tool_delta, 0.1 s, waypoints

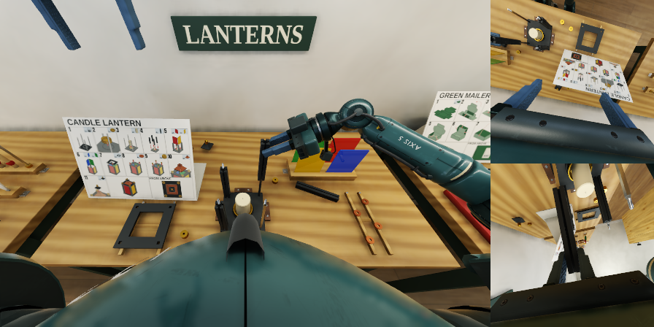R 59 305 322, -87 50 2, -1 1 -100, 22. L -250 73 354, 0 100 0, -100 0 0, 110. Base. Head 0 49. Camera 566, 0 75 66, 100 0 0

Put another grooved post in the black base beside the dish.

R542500524499502500478 L500500501 B500500500 E500497
